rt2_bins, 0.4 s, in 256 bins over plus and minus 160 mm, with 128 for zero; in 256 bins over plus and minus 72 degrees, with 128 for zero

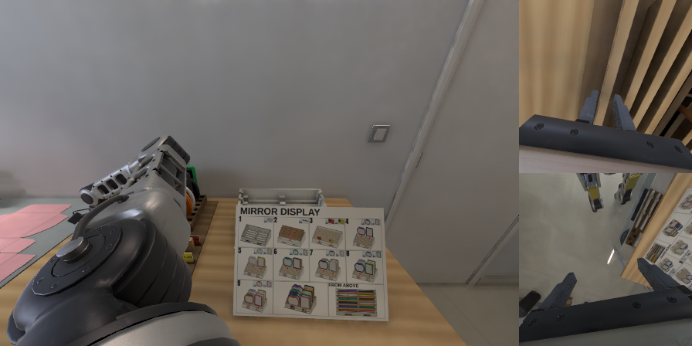R 323 -109 404, 0 0 -100, 0 100 0, 110. L -44 698 89, 0 -1 -100, 56 83 -1, 28. Base. Head 55 25. Camera 93 76 563, 52 74 -42, 82 -57 0

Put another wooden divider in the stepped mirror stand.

0 128 128 128 128 128 128 0 110 142 109 128 128 128 191 128 128 128 128 128
